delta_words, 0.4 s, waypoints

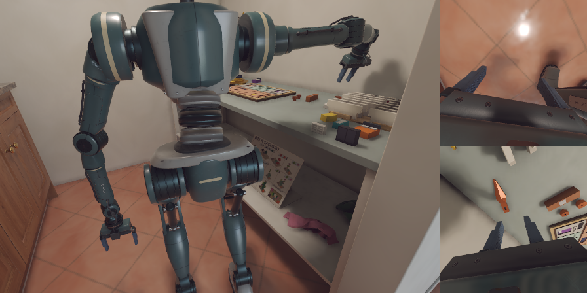R 619 180 1116, -10 92 39, -96 1 -26, 44. L -467 790 669, -1 100 -1, 96 1 27, 110. Base. Camera 1084, -2 43 90, 100 3 0

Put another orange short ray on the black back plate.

R right 0 tipaway 0 L tipaway 0 B475494500
